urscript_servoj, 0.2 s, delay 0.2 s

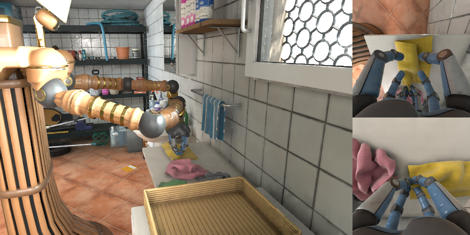R joints 36 75 -90 99 75 -91 22, 686 -108 58, 0 1 -100, 76 65 1, 8, tips 0 -9 180, 14 1 180, 0 19 180, -10 1 181. L joints 31 82 -87 94 82 -93 -77, 713 90 124, 0 0 -100, 76 66 0, 63, tips 0 41 179, 40 0 179, 0 -41 179, -41 0 179. Torso joints 278. Base. Camera 264 -1393 611, 29 92 -25, 95 -31 -1
servoj([0.6206, 1.3144, -1.5777, 1.7226, 1.3125, -1.5937, 0.3893]) # right
rq_move(244) # right
set_thumb([0.000, -0.009, 0.180]) # right
set_index([0.014, 0.001, 0.180]) # right
set_middle([0.000, 0.019, 0.180]) # right
set_ring([-0.010, 0.001, 0.181]) # right
servoj([0.5469, 1.4261, -1.5241, 1.6436, 1.4248, -1.6271, -1.3379]) # left
rq_move(173) # left
set_thumb([0.000, 0.041, 0.179]) # left
set_index([0.040, 0.000, 0.179]) # left
set_middle([0.000, -0.041, 0.179]) # left
set_ring([-0.041, 0.000, 0.179]) # left
set_torso([0.278])
set_base([0.000, 0.000, 0.0000])

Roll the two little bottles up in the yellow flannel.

servoj([0.6348, 1.3266, -1.5684, 1.7687, 1.3302, -1.6144, 0.4184]) # right
rq_move(255) # right
set_thumb([0.000, 0.006, 0.171]) # right
set_index([-0.008, 0.000, 0.167]) # right
set_middle([0.000, -0.004, 0.168]) # right
set_ring([0.012, 0.000, 0.167]) # right
set_index([0.040, 0.001, 0.179]) # left
set_ring([-0.040, 0.000, 0.179]) # left
